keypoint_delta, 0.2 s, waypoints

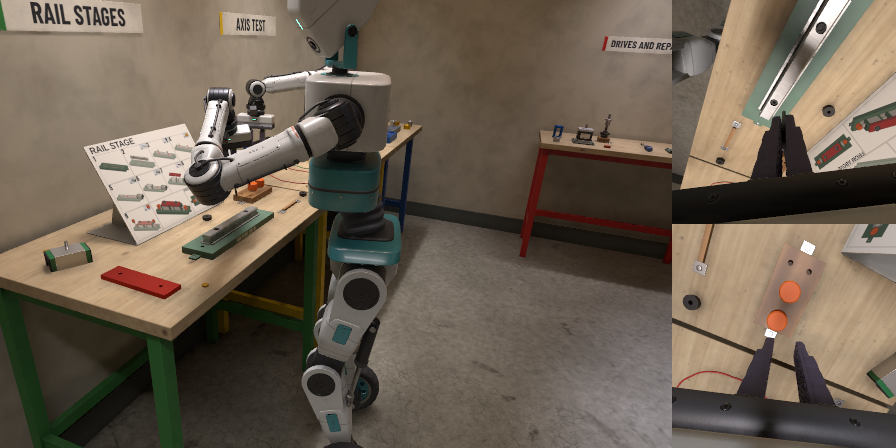R -279 462 1727, 0 100 -1, -100 0 10, 28. L -285 423 1337, 3 94 34, -95 13 -28, 5. Base. Camera 588, 2 38 92, 100 -5 0

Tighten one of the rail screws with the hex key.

R500504500500500500500500500 L509499530511510459485510477 B500500500
